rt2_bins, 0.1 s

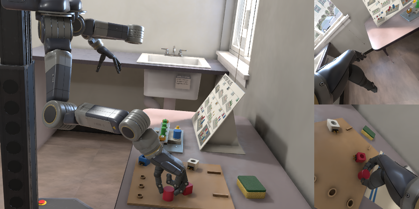R 469 -534 40, 0 0 -100, 100 -3 0, 26, tips 15 26 124, 24 67 125, 6 68 125, -10 40 60, -21 40 54. L 244 437 206, 0 0 -100, -100 0 0, 96, tips 15 12 123, 21 -106 124, 4 -106 125, -13 -107 122, -28 -104 102. Base. Camera 305 -1387 556, 12 95 -28, 99 -10 8

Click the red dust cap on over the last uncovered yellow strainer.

0 129 129 134 128 128 128 223 128 128 128 128 128 128 128 128 128 128 128 128 128 128 128 128 128 128 128 128 128 0 128 128 128 128 128 128 128 128 128 128 128 128 128 128 128 128 128 128
